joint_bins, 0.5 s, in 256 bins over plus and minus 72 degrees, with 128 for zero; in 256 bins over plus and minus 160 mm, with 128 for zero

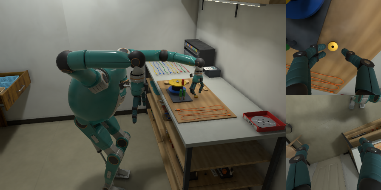R joints 52 133 -25 100 -51 90 96, 367 -485 296, 0 0 -100, 0 100 0, 126, tips 0 -75 146, 12 74 147, -12 74 147. L joints 99 52 -67 61 -94 88 71, 647 253 55, 1 0 -100, 75 66 0, 40, tips 0 30 145, 12 -27 146, -12 -28 146. Torso joints 402. Base. Camera 569 -1283 785, -20 87 -45, 98 21 -2

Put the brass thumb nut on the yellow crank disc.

128 128 128 128 128 128 128 255 128 128 128 128 128 128 128 128 128 125 126 127 127 127 125 128 84 128 128 128 128 128 128 128 128 128 128 128 128 128
